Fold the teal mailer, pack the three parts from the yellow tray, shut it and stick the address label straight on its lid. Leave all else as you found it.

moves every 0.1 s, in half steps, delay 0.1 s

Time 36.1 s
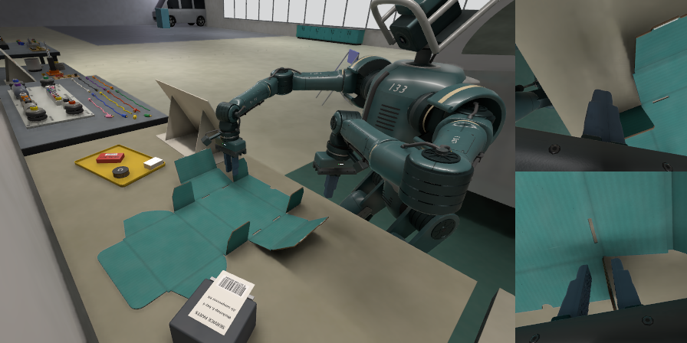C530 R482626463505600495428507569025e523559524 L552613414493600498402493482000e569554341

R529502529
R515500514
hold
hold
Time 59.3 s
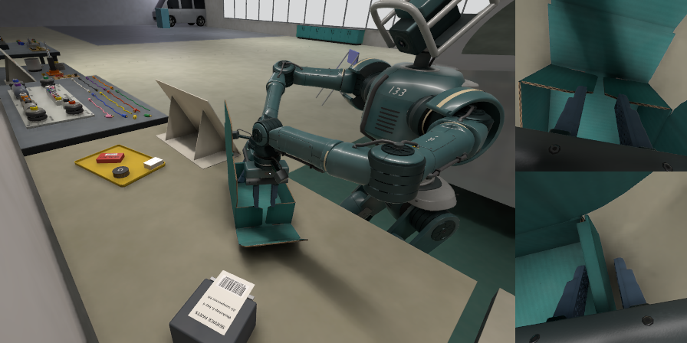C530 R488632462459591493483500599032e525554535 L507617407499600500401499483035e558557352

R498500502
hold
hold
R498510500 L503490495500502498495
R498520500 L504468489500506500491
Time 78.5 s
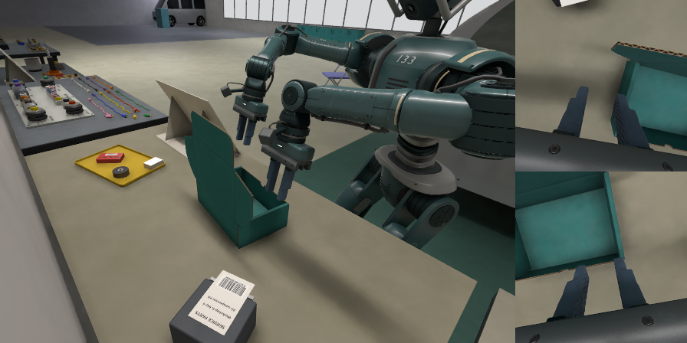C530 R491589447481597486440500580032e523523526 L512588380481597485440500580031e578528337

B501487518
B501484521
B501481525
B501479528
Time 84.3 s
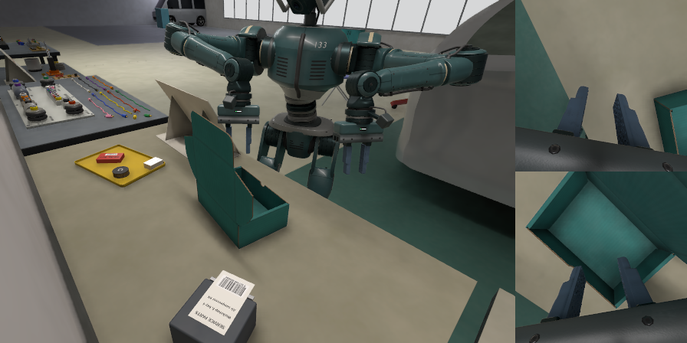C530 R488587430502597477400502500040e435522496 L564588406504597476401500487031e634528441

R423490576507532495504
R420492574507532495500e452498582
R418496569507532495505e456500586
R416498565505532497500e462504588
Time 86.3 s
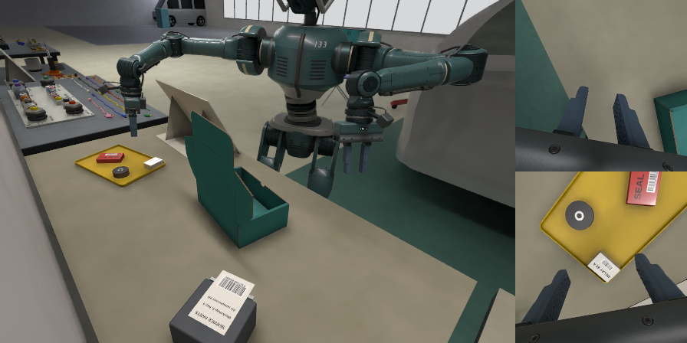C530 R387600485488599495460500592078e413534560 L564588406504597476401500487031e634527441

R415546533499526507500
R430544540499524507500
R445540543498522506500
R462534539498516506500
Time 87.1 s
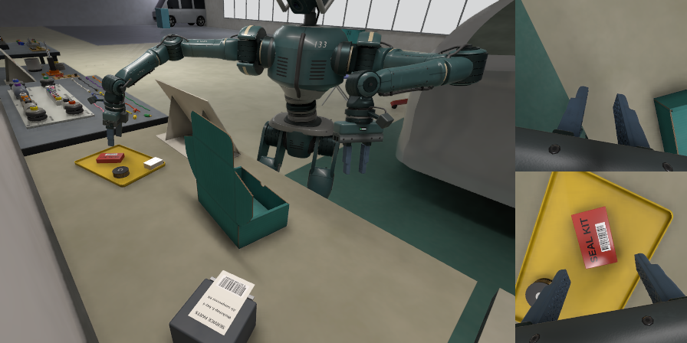C530 R363615499480598498489500599078e413536559 L564588406504597476401500487031e634527441

hold
hold
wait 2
R500498497
hold
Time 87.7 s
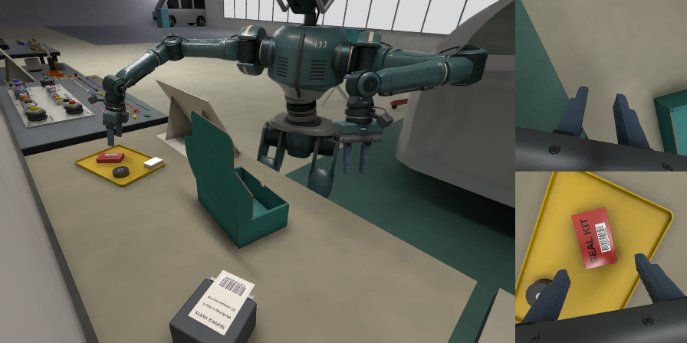C530 R363615499479598498490500599078e413536560 L564588406504597476401500487031e634527441

hold
hold
R490518497
R478536492500498500497
R472548490
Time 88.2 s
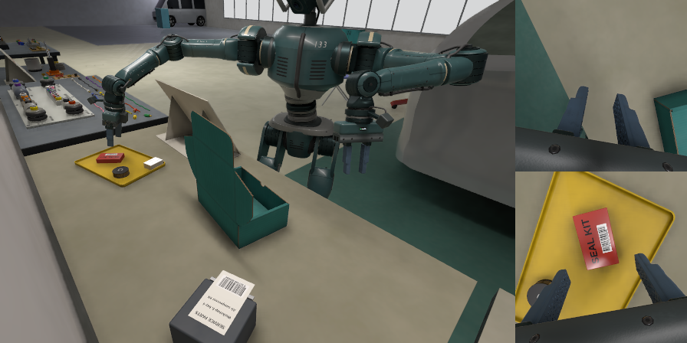C530 R362617498479598497490500599078e413537558 L564588406504597476401500487031e634527441

R472552490502498501500
R478552495
R486546498
R490534499
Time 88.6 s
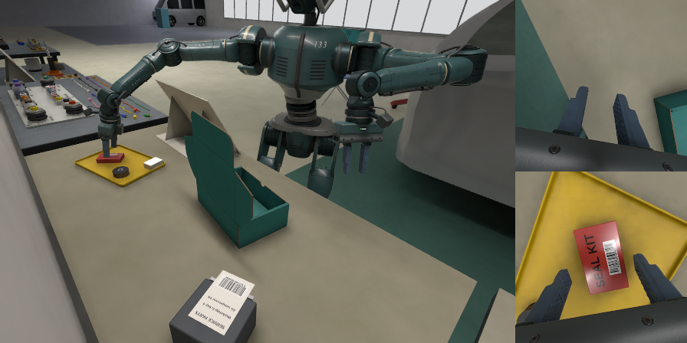C530 R356628496479598498488499599075e413540548 L564588406504597476401500487031e634527441

R494524498
R498514499
hold
hold
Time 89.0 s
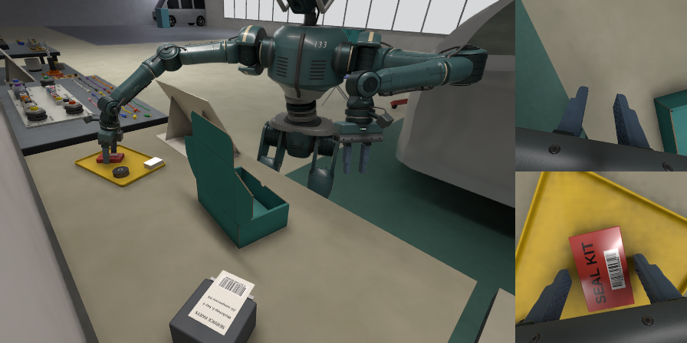C530 R355634496479598498488500599075e413544544 L564588406504597476401500487031e634527441

R500500500500500500477
hold
hold
hold
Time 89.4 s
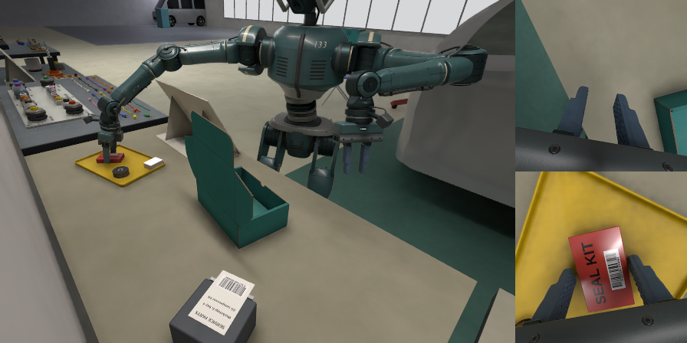C530 R355634496479598498488500599060e413544544 L564588406504597476401500487031e634527441

hold
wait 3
R500472500500500500497
R503444500
R522428495500498497500
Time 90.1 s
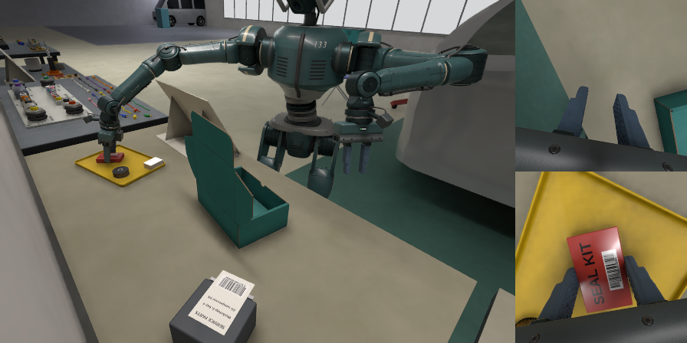C530 R355630496479598498488500599054e413541547 L564588406504597476401501487031e634527441

R544426488499496492500
R566436480499494489500e500472537 Le502500501
R583448476502492486500
R592456475502492486500
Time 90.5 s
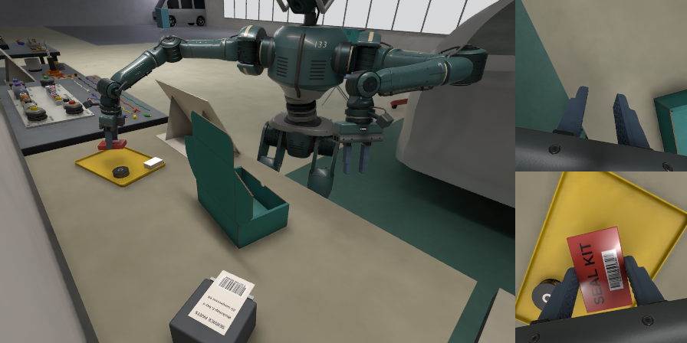C530 R364616493484599497485501599054e413536554 L564588406504597476401500487031e634527441

R593460474500492487500
R593464474502492488500
R594468472501492490500
R597470472501492490500
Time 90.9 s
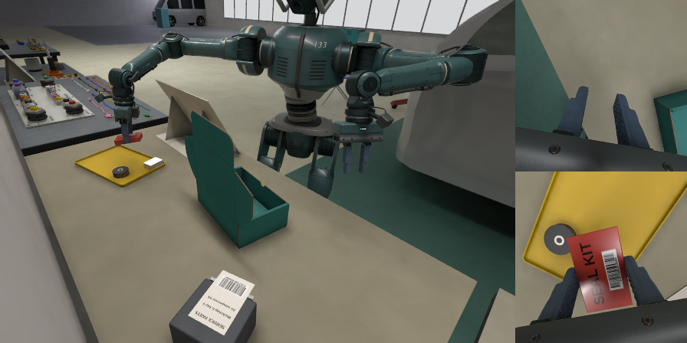C530 R384607488493600497479501598054e413534559 L564588406504597476401501487031e634527441

R598472470501492490500
R598476468499492492500
R598480468498492493500
R598482470498492496500e499486476
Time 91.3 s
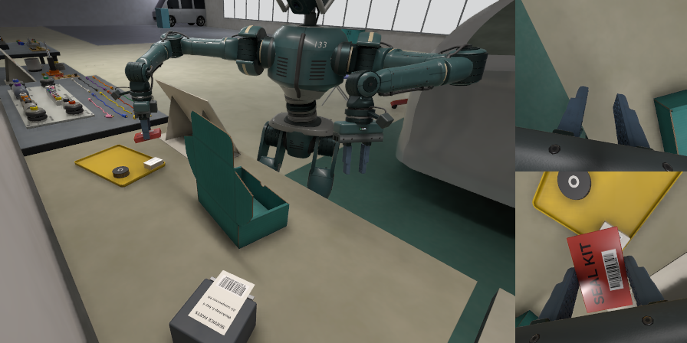C530 R406601482499600497473503596054e413534558 L564588406504597476401501487031e634527441

R598486468498492496500e499480467
R598488465498490496500
R598494465498490496500
R598498462498492499500
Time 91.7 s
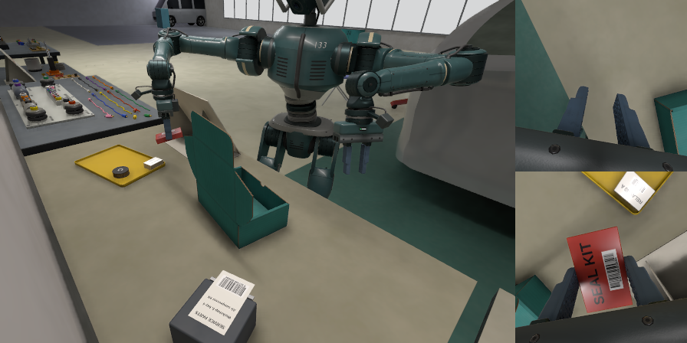C530 R427597475502600496467504594054e413530551 L564588406504597476401501487031e634528441

R596500458497492500500
R596504455496490502500
R594508454497490503500
R589512450497492503500e525484408
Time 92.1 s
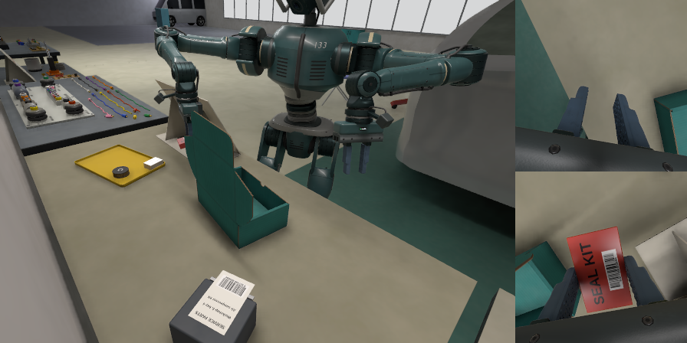C530 R449598466502600494460506592054e414528535 L564588406504597476401501487031e634528441

R586514444496492505500
R583516439496490507500
R581520435496490507500
R575520430496490507500
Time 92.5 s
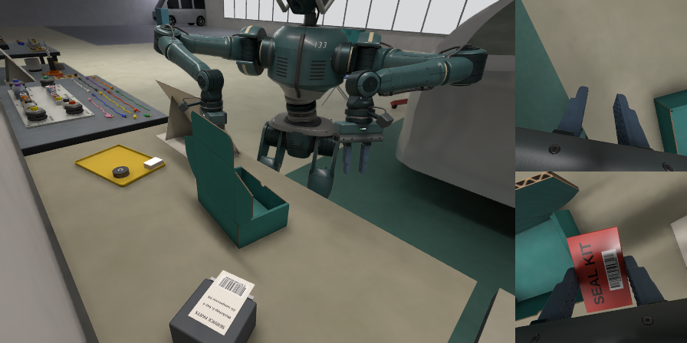C530 R468601455498600493454505589054e422526513 L564588406504597476401501487031e634527441

R568520426498490509500
R560520420497490510500
R551520418495490512500e576510425
R539516420497492510500e573510438
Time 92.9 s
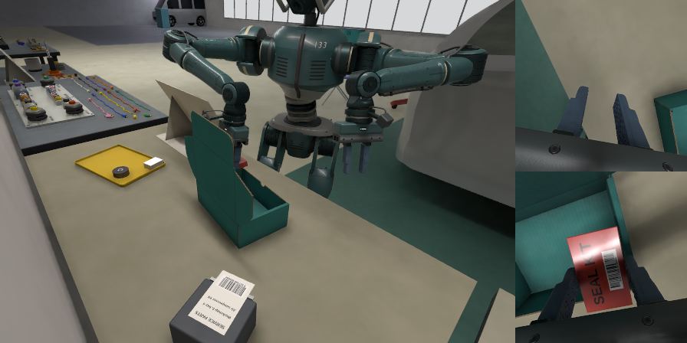C530 R484606438492599491447503585054e436528493 L564588406504597476401501487031e634527441

R529512428497492510500e568510450
R519508443498494509500
R510504457499496507500
R505504475499498504500
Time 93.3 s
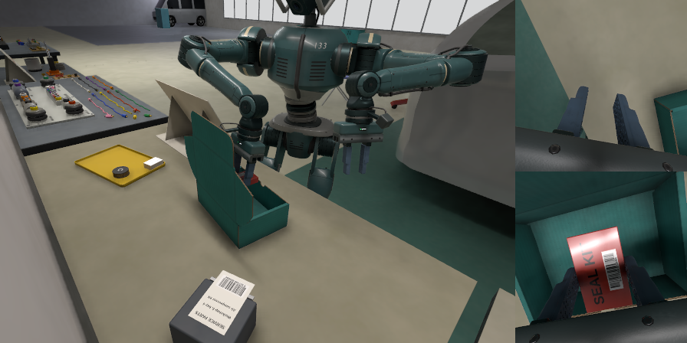C530 R492609423485598489442500582054e451531482 L564588406504597476401501487031e634528441

R501502493
hold
hold
hold
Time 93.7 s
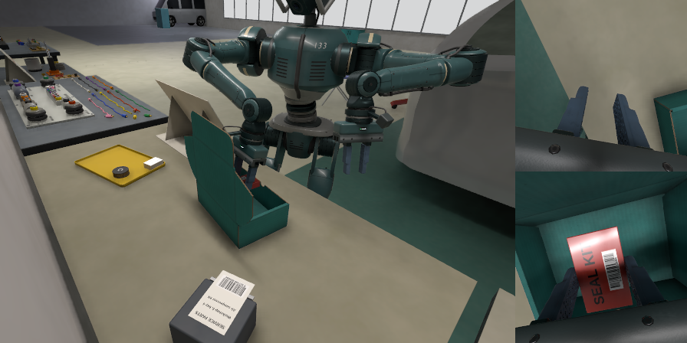C530 R492609420483598488442500581054e454531480 L564588406504597476401500487031e634528441

hold
R498524499
R497552497
R498572499
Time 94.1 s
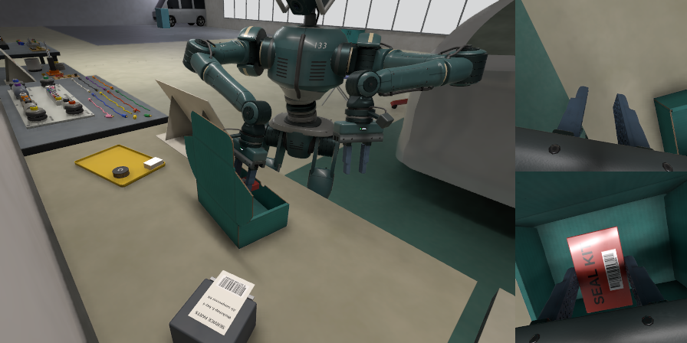C530 R492613420483598488442500581054e454533480 L564588406504597476401500487031e634528441

R500578500
R499574502
R500562500
R500546500
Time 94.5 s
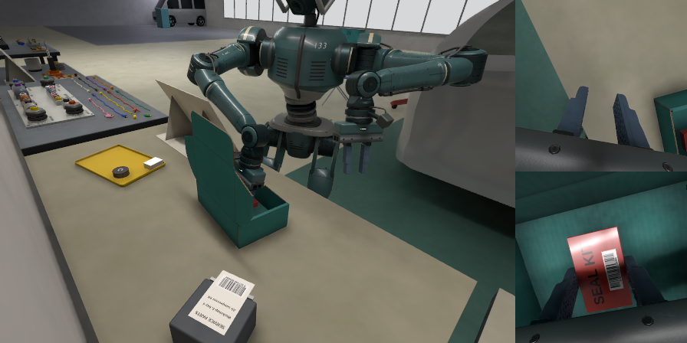C530 R492629419483598488442500581054e457542479 L564588406504597476401500487031e634528441

R500532500
R500516500
hold
hold
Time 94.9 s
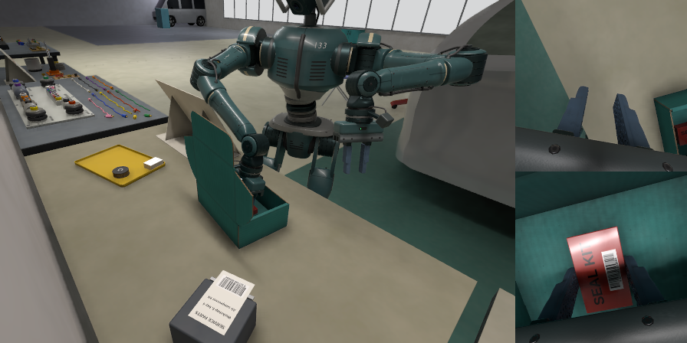C530 R492634419483598488442500581054e459547478 L564588406504597476401500487031e634528441

R500506500500498500512
hold
R500502500
hold
hold
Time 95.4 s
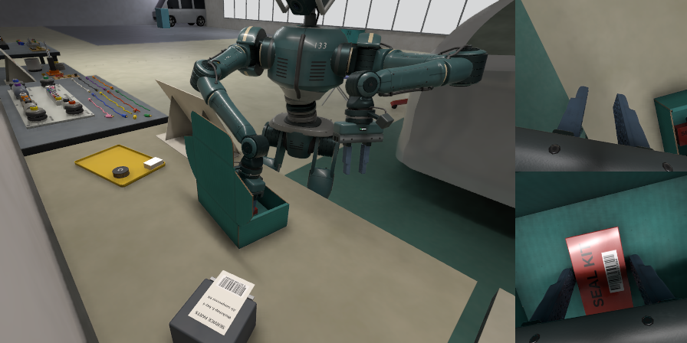C530 R492635419483598488441500581066e459547478 L564588406504597476401501487031e634528441

hold
R500472500
R500442500
R500418500
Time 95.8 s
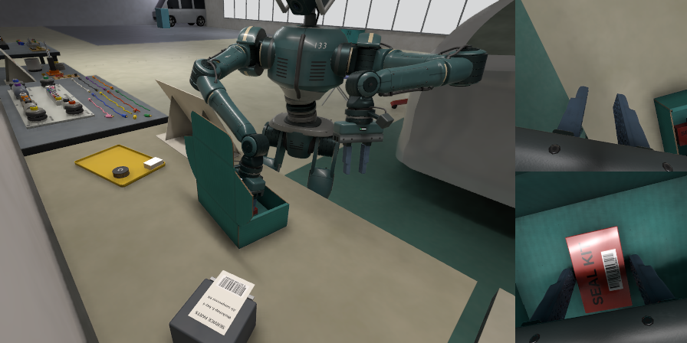C530 R492633419483598488441500581066e458545479 L564588406504597476401501487031e634528441

R498408506500502500500
R492410519501510498500
R484420534504518498503
R478438544507526498500
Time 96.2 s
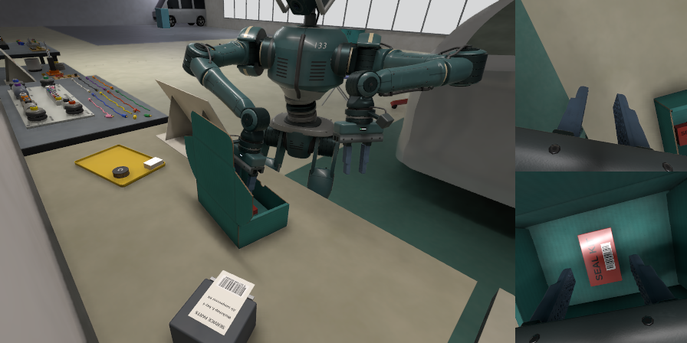C530 R491614421483598488444500583066e453534481 L564588406504597476401500487031e634528441

R475456552507532498500
R473466553507536498500
R471470556507536498500e467474527
R466470563507536498500
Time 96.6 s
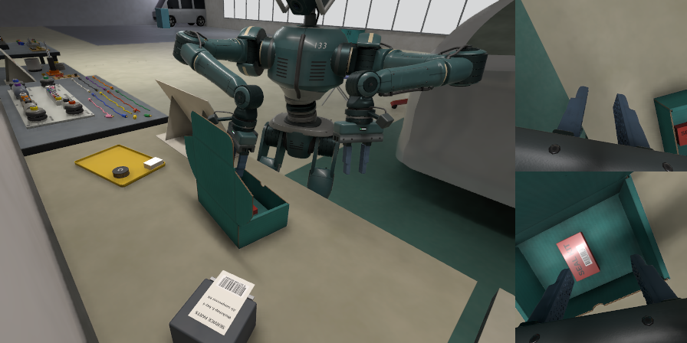C530 R486602432483598497464497593069e445527486 L564588406504597476401500487031e634528441

R462468567505536497503
R459466565504536498500
R456466562503536497500
R453468559503536497500
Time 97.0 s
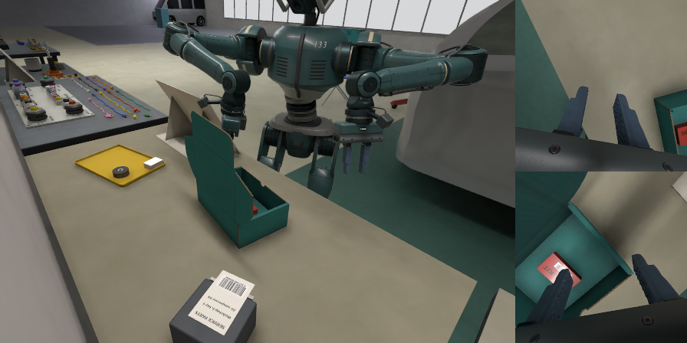C530 R477595446485599505491494599072e435522496 L564588406504597476401500487031e634527441

R448470556501538498500
R443474552500538497500
R437476546500536497503e461494571
R430480540498536499500e466496571
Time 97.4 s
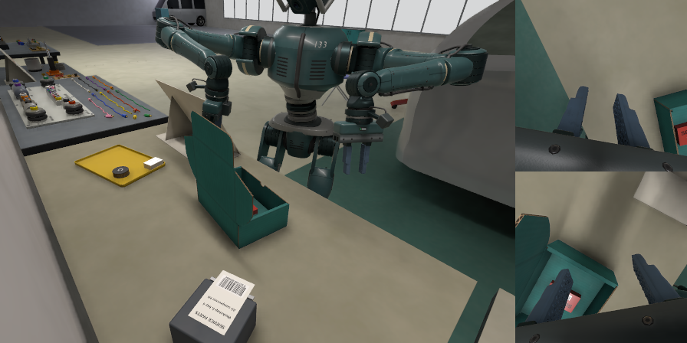C530 R466588459489599509519493598072e424520511 L564588406504597476401500487031e634527441

R423484532497536497503e469500574
R418494523497536497500
R416500513496536499500
R415510507494536498500
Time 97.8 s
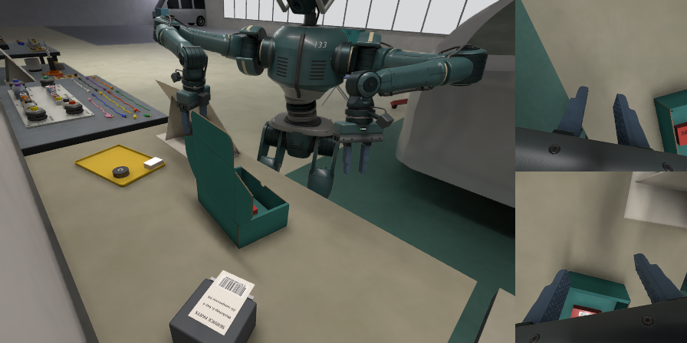C530 R449585466494599509545495589076e417520527 L564588406504597476401500487031e634527441

R414516503494536498500
R415522499493534499500
R416526494491534498503
R417530496491536498500
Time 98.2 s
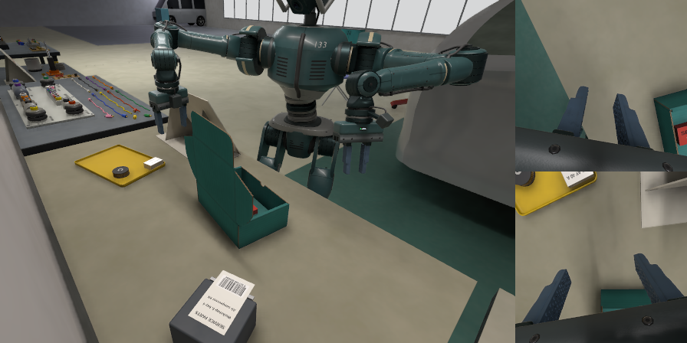C530 R428589466498600505570498571076e414525538 L564588406504597476401500487031e634527441

R416532497490536499500
R418536498488534498500
R418538501488534498500e497514516
R420540505488534498500e498508512
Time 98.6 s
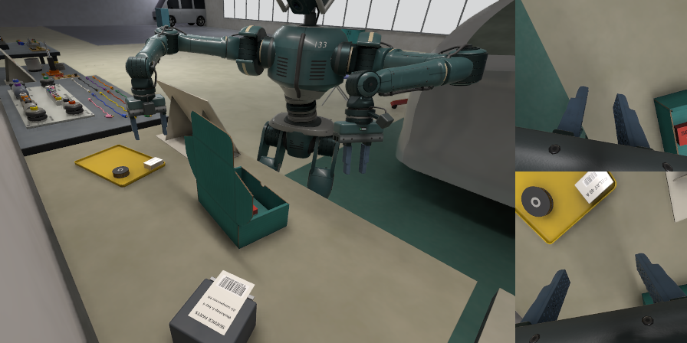C530 R412595465501600498585500553079e413529541 L564588406504597476401500487031e634527441

R420540508488534498500e498512512
R420542511487534497500
R420542514487534497500
R426540516487532497500
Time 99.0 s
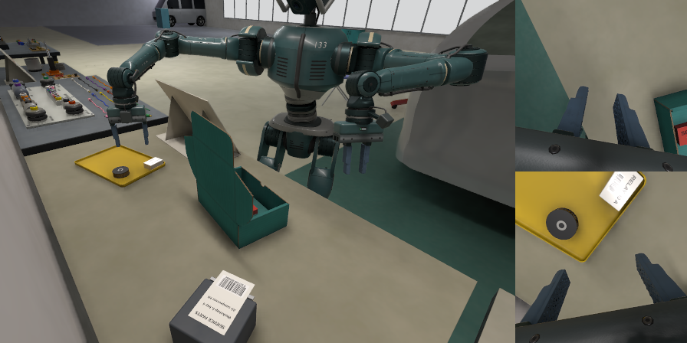C530 R394604467502599489596502528079e413532543 L564588406504597476401500487031e634527441

R436536517488528498500
R447528516491522498500
R461520512493516499500
R479512506
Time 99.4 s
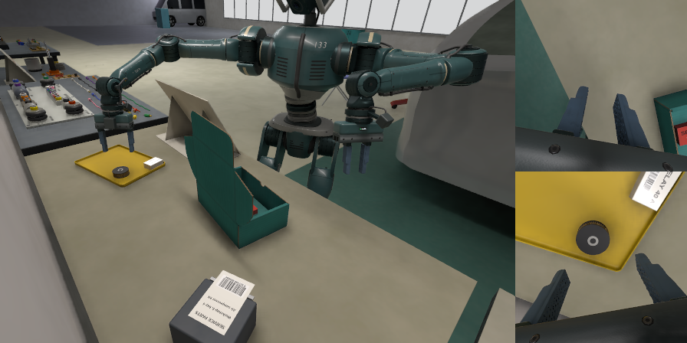C530 R379612470501598481600500507079e413536544 L564588406504597476401500487031e634527441

R493504502500502500500
hold
hold
R503520500
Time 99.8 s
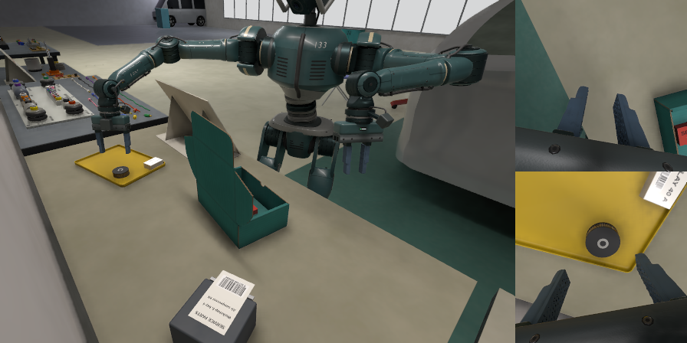C530 R376614471501598479600500503079e413536544 L564588406504597476401500487031e634527441

R506542500500500500497
R505556497
R504560495
R502556494
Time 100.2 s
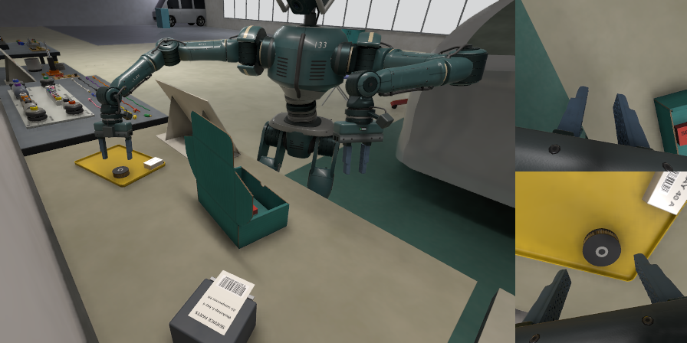C530 R377622470501598480600500503076e413539541 L564588406504597476401500487031e634527441

R502548494
R501536493
R501524493
R500514497
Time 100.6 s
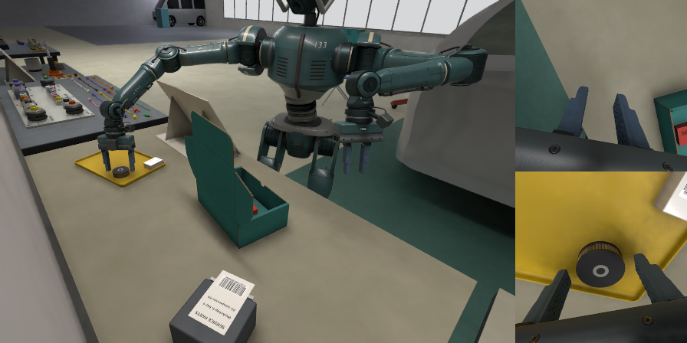C530 R378633469501598479600500503076e414544536 L564588406504597476401500487031e634527441

R500504500
hold
R500500500500500500477
hold
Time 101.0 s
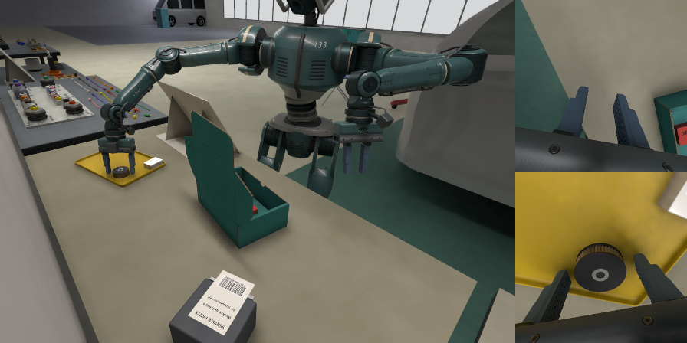C530 R378634469501598479600500503076e414545536 L564588406504597476401500487031e634527441

hold
hold
hold
R500500500500500500497
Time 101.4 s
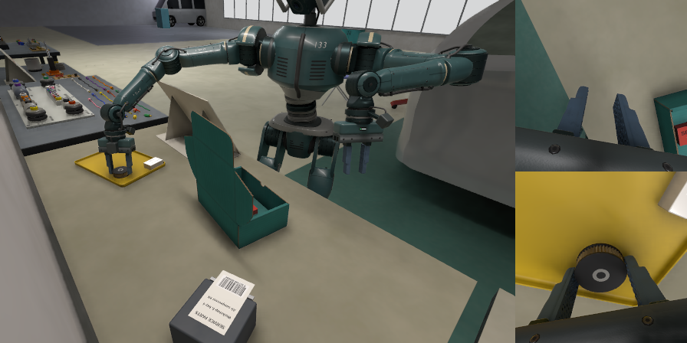C530 R378634469501598479600500503055e414545535 L564588406504597476401500487031e634527441

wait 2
R500474500
R504446498
R521428500e491460532
R544426501503498500500e494456542
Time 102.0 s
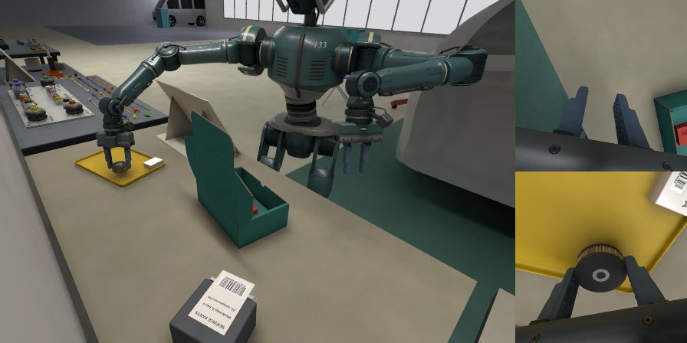C530 R379627468501598479600500503055e414542538 L564588406504597476401501487031e634527441

R568434500504494498500e495468540
R585448498506492500500e500478534
R592456496506492500500e499484526
R592458496504492498500e500488518
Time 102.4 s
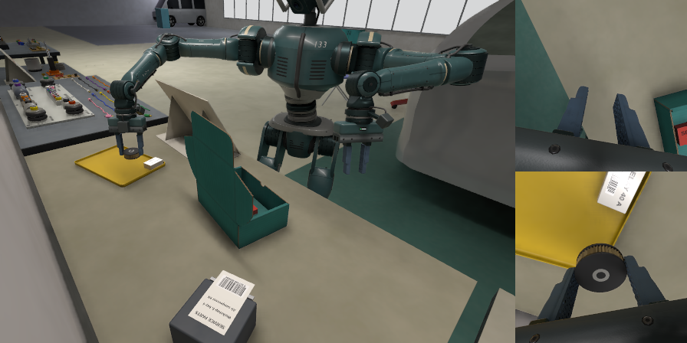C530 R395613469501598482600500508055e413535546 L564589406504597476401501487031e634527441

R593456495504492498500e501486511
R593456495505492497500e500488503
R593456492503490497500e501488496
R593456492503490497500
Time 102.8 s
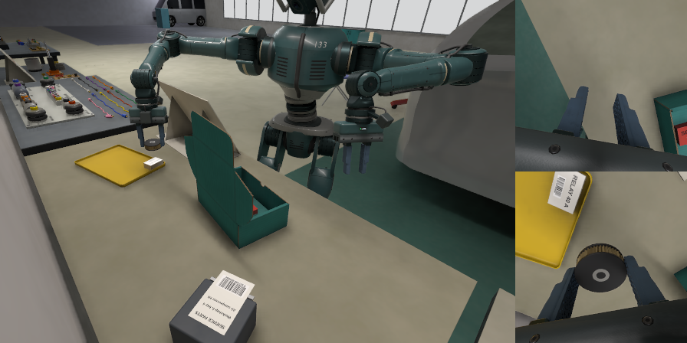C530 R415603468503599486599499514055e413532549 L564588406504597476401500487031e634527441

R593456492503490497500
R594456488503490497500
R592458484501490498500
R592460481501490498500e507470454
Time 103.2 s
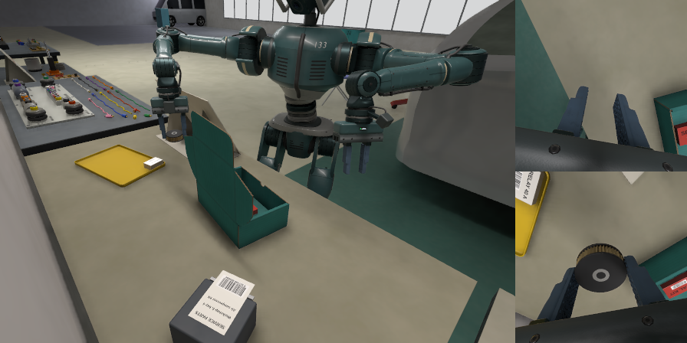C530 R436593466505599487598498522055e413529546 L564588406504597476401501487031e634527441

R592464475501490498500e511468444
R594468469501490498500
R592474462500490497500
R590480455498490499500
